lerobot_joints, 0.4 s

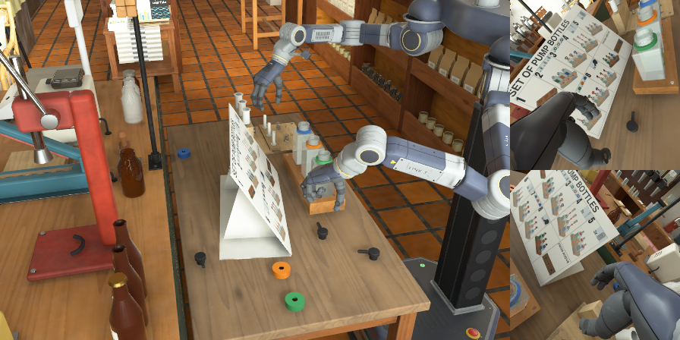R joints 62 81 -80 88 81 -63 -1, 560 -286 206, -1 0 -100, 91 41 -1, 57, tips 15 11 125, 24 83 125, 6 83 125, -10 40 66, -22 39 59. L joints 55 60 -68 86 75 -75 -30, 536 217 145, 0 -1 -100, -64 77 0, 57, tips 15 -11 124, 24 -83 126, 7 -83 126, -10 -40 66, -21 -39 60. Torso joints 601. Base. Camera 908 1175 861, -17 -84 -52, -98 21 -2
{"right_j1.pos": 62.4, "right_j2.pos": 81.1, "right_j3.pos": -79.9, "right_j4.pos": 87.5, "right_j5.pos": 81.1, "right_j6.pos": -63.2, "right_j7.pos": -0.6, "right_grip.pos": 59, "right_thumb_x.pos": 14.9, "right_thumb_y.pos": 10.8, "right_thumb_z.pos": 124.6, "right_index_x.pos": 24.2, "right_index_y.pos": 82.9, "right_index_z.pos": 125.1, "right_middle_x.pos": 6.4, "right_middle_y.pos": 82.8, "right_middle_z.pos": 125.0, "right_ring_x.pos": -9.6, "right_ring_y.pos": 39.9, "right_ring_z.pos": 65.8, "right_little_x.pos": -21.5, "right_little_y.pos": 39.3, "right_little_z.pos": 59.5, "left_j1.pos": 54.7, "left_j2.pos": 59.6, "left_j3.pos": -67.7, "left_j4.pos": 86.1, "left_j5.pos": 75.1, "left_j6.pos": -74.6, "left_j7.pos": -29.7, "left_grip.pos": 60, "left_thumb_x.pos": 15.0, "left_thumb_y.pos": -10.7, "left_thumb_z.pos": 124.4, "left_index_x.pos": 23.7, "left_index_y.pos": -82.9, "left_index_z.pos": 125.6, "left_middle_x.pos": 6.6, "left_middle_y.pos": -83.4, "left_middle_z.pos": 125.6, "left_ring_x.pos": -9.9, "left_ring_y.pos": -40.3, "left_ring_z.pos": 66.2, "left_little_x.pos": -21.1, "left_little_y.pos": -39.5, "left_little_z.pos": 59.9, "t1.pos": 600.5, "forward.pos": 0.0, "left.pos": 0.0, "turn_left.pos": 0.0}

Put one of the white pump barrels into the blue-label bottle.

{"right_j1.pos": 63.9, "right_j2.pos": 82.2, "right_j3.pos": -78.2, "right_j4.pos": 72.1, "right_j5.pos": 82.0, "right_j6.pos": -62.1, "right_j7.pos": -5.4, "right_grip.pos": 59, "right_thumb_x.pos": 14.9, "right_thumb_y.pos": 10.6, "right_thumb_z.pos": 124.6, "right_index_x.pos": 24.1, "right_index_y.pos": 83.5, "right_index_z.pos": 125.6, "right_middle_x.pos": 6.4, "right_middle_y.pos": 82.7, "right_middle_z.pos": 125.0, "right_ring_x.pos": -9.7, "right_ring_y.pos": 39.9, "right_ring_z.pos": 65.9, "right_little_x.pos": -21.1, "right_little_y.pos": 39.0, "right_little_z.pos": 59.5, "left_j1.pos": 54.7, "left_j2.pos": 59.8, "left_j3.pos": -67.6, "left_j4.pos": 86.2, "left_j5.pos": 75.1, "left_j6.pos": -74.7, "left_j7.pos": -29.6, "left_grip.pos": 60, "left_thumb_x.pos": 15.1, "left_thumb_y.pos": -9.9, "left_thumb_z.pos": 124.4, "left_index_x.pos": 23.6, "left_index_y.pos": -83.1, "left_index_z.pos": 125.6, "left_middle_x.pos": 6.5, "left_middle_y.pos": -83.3, "left_middle_z.pos": 125.7, "left_ring_x.pos": -9.9, "left_ring_y.pos": -40.3, "left_ring_z.pos": 65.7, "left_little_x.pos": -21.7, "left_little_y.pos": -39.6, "left_little_z.pos": 59.5, "t1.pos": 598.7, "forward.pos": -0.1, "left.pos": 0.0, "turn_left.pos": 0.0}
